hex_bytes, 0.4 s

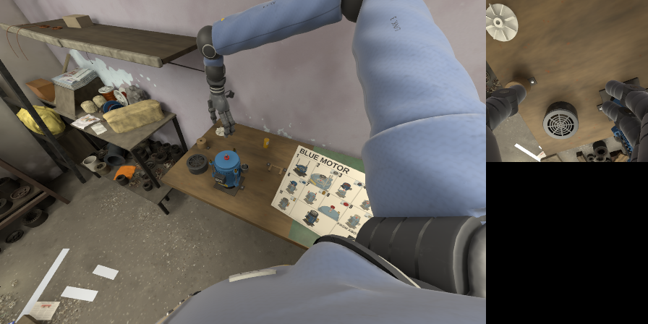R -108 510 671, -1 100 0, 63 1 -78, 104, tips 0 -66 177, 15 60 178, -15 60 178. Base. Head -20 49. Camera 708, 0 76 65, 100 0 0

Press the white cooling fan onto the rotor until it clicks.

A05428A227E67E892F5808008378018008067FF800805800800800800800800
